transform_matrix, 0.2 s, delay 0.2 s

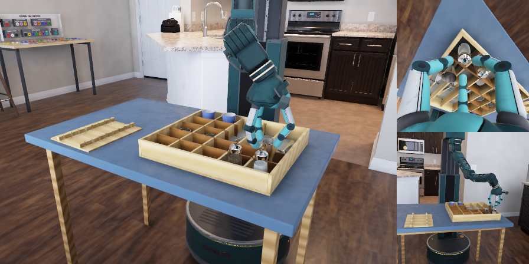R 549 259 123, 0 1 -100, 14 -99 -1, 43, tips 0 -30 153, 26 15 152, -26 15 153. Base. Camera 1242 458 415, -81 -45 -36, -49 87 1
matrix: 0.990 0.139 0.001 0.549 0.139 -0.990 0.007 0.259 0.002 -0.007 -1.000 0.123; gripper: 0.043; thumb: 0.000 -0.030 0.153; index: 0.026 0.015 0.152; middle: -0.026 0.015 0.153
base: 0.000 0.000 0.000

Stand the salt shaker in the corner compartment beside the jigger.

matrix: 0.953 0.303 -0.024 0.482 0.302 -0.953 -0.010 0.305 -0.026 0.002 -1.000 0.144; gripper: 0.093; thumb: 0.000 -0.056 0.153; index: 0.050 0.028 0.152; middle: -0.049 0.028 0.153
